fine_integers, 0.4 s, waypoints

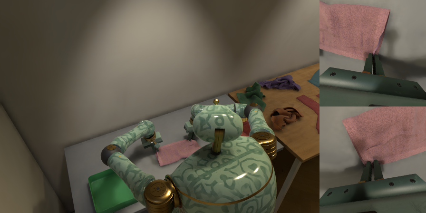R 523 -173 22, 1 21 -98, 16 97 20, 9. L 547 54 25, -2 -21 -98, 19 96 -21, 5. Base. Camera -336 409 1152, 70 -32 -64, -45 -89 -6
52339,-17277,2193,-2493,-31077,-3241,858,54729,5425,2457,3048,31061,-3270,531,0,0,0

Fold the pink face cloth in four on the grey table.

52322,-17945,2258,-2498,-31151,-2294,2229,54746,6079,2545,3062,31089,-2354,2231,1,-11,0
